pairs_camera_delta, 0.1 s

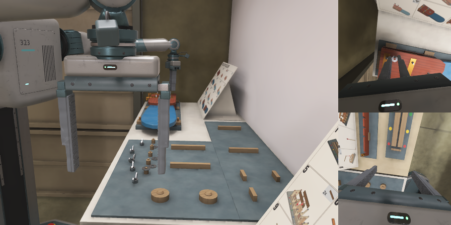R -81 80 433, -1 97 24, -100 -2 2, 128. L 20 -145 1665, -2 97 22, 32 22 -92, 21. Base. Camera 360, 2 -97 -24

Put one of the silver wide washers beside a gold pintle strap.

R: position x=+0 y=+0 z=+0 | L: position x=+3 y=-10 z=+35 rotation rx=+1.0 ry=+0.5 rz=-0.2 grip=-21 | base forward=+0 left=+0 turn_left=+0.0
